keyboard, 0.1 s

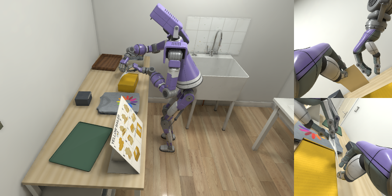R -208 852 1585, -12 97 -23, -46 -26 -85, 12, tips 15 33 125, 21 60 125, 4 60 125, -12 61 122. L -153 805 1511, -84 53 12, 53 85 -7, 0, tips 15 -41 124, 20 -51 125, 3 -52 125, -12 -50 121. Base. Camera 1796, 2 60 80, 100 -3 0

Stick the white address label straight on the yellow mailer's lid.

L> d4 f5 w9
